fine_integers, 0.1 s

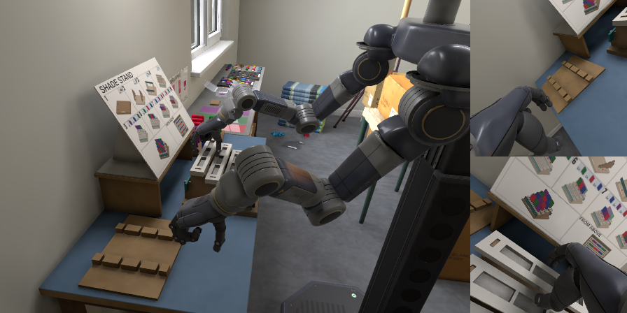R 589 -136 146, 2 1 -100, 100 -1 2, 58, tips 15 10 125, 23 83 126, 6 83 126, -10 42 60, -21 37 59. L 503 329 181, 0 0 -100, -98 21 0, 58, tips 15 -10 124, 24 -84 126, 7 -83 126, -10 -40 66, -21 -39 60. Base. Camera 391 799 644, 9 -88 -47, -99 -13 5
58946,-13615,14645,22270,21963,337,5840,1457,964,12477,2332,8348,12571,591,8260,12551,-951,4211,5996,-2079,3701,5863,50307,32895,18147,19789,-24393,-8,5803,1532,-1033,12421,2390,-8356,12577,667,-8315,12551,-1015,-4029,6577,-2143,-3883,5951,0,0,0

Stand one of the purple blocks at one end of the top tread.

58954,-13617,14671,22265,21959,337,5922,1471,901,12474,2328,8326,12572,586,8236,12549,-954,4046,6385,-2074,3805,5863,50310,32890,18145,19789,-24393,-10,5824,1521,-1064,12420,2388,-8375,12577,663,-8282,12550,-1019,-4035,6597,-2078,-3848,5972,-4,-8,-2
